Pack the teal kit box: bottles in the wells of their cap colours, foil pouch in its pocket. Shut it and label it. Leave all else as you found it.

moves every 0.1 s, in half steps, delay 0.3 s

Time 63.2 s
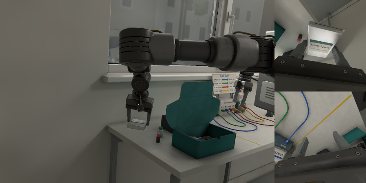C511 R644571581485599498510500401075e710480569 L508586511500592539401494516076e501503425

hold
R502500500 L502498502
R504500500 L502498504 B500500502
R504500502 L503500506 B500500504
R506500501500502500500 L503500508 B499500507
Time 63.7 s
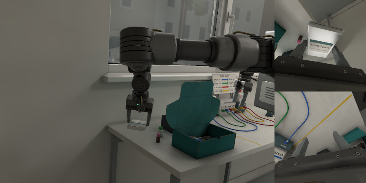C511 R644571581485599498510500401075e710480569 L507586510501592538401494516076e501503425

R508500503 L503500510500502500500 B499500509
R512498503500502500500 L505498512 B499500511
R516498503500504500500 L508498517500504500500 B499500512
R520500504500504500500 L508500525500504500500 B499500514
R523500506500506500500 L510500531500506500500 B499500516
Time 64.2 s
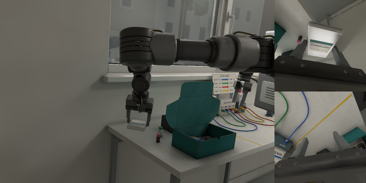C511 R643572581485599498511500401075e709480570 L507586509500592538401494514076e501503424

R527500508500506500500 L512500533500506500500 B499500518
R528500507500506500500 L514498537500506500500 B498500519
R534500507500506500500 L515498541500506500500 B498500521
R538500509500508500500 L517498548500508500500 B498500522
R540500510500508500500 L518500550500508500500 B498500523
